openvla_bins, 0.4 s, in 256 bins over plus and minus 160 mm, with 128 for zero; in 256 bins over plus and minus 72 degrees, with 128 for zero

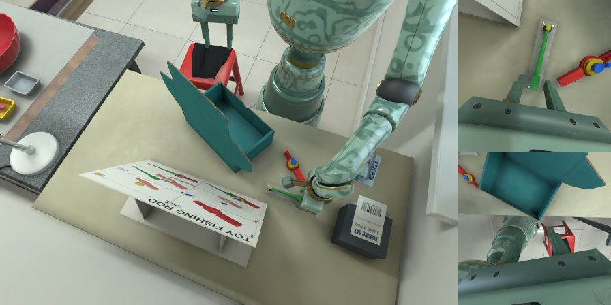R -29 -302 706, 2 49 87, -99 -10 9, 51. L 220 138 773, -8 36 93, 37 -85 37, 39. Base. Camera 1581, -4 -40 -92

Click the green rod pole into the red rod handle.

128 128 128 128 128 128 118 128 128 128 128 128 128 0 128 128 128
